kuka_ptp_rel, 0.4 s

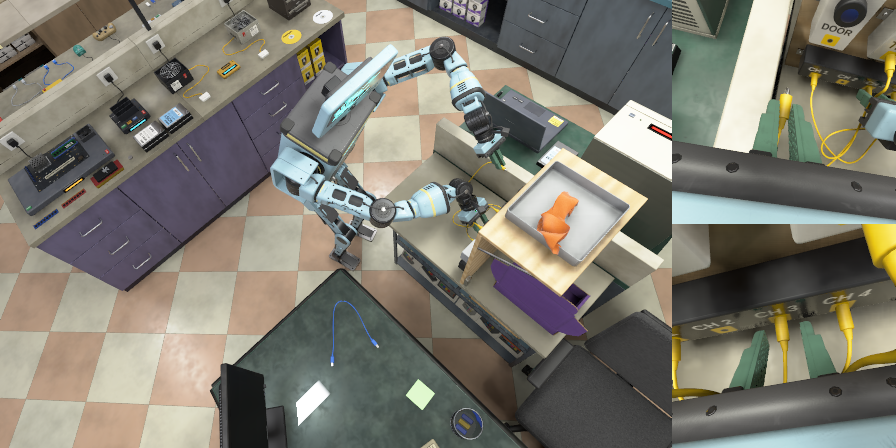R joints 99 -2 -82 52 34 -75 75, 717 -19 165, 64 -18 -75, -28 -96 -1, 34. L joints 136 39 -116 93 77 -45 46, 673 194 300, 65 -19 -74, -29 -96 -1, 11. Torso joints 438. Base. Camera 764 -819 1677, -34 33 -88, 85 50 -14

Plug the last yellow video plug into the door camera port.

R: PTP_REL {A1 0.09, A2 0.02, A3 0.09, A4 0.11, A5 0.03, A6 -0.15, A7 -0.05}
L: GRIP(0.3)
